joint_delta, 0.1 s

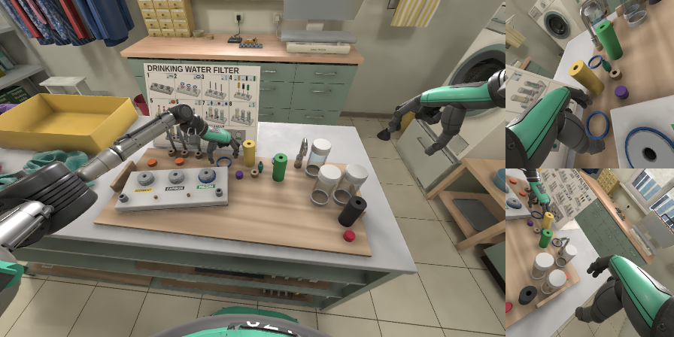R joints 75 80 -61 112 91 -64 1, 473 -292 1126, 2 1 -100, 86 52 2, 68, tips 15 5 124, 24 89 125, 6 89 125, -10 40 66, -22 39 60. L joints 57 35 -55 63 86 -60 -47, 592 181 897, -1 -1 -100, -50 86 0, 72, tips 15 -3 124, 23 -90 126, 7 -90 125, -10 -41 66, -21 -39 60. Torso joints 334. Base. Head 7 45. Camera 100 10 1390, 67 9 -74, 12 -99 -1

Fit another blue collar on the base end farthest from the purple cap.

R488529505478530509451500t500500500i500501500m500500500r500500499l500500500 L500500500499500500499499t500499500i500500500m500500500r500500500l500500500 B500500500
